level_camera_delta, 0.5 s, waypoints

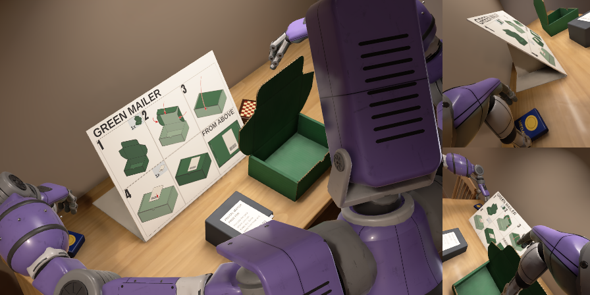R 178 694 1024, 0 100 0, -97 0 26, 96, tips 15 -12 123, 21 106 124, 4 106 125, -13 107 122. L -359 956 790, 0 100 0, -32 0 -95, 73, tips 15 -3 125, 21 -91 126, 4 -91 125, -12 -92 122. Base. Camera 1035, 0 68 74, 100 0 0

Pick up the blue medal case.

R500500500 L499555497500501500501t500500500m500500500r500500500 B500500500
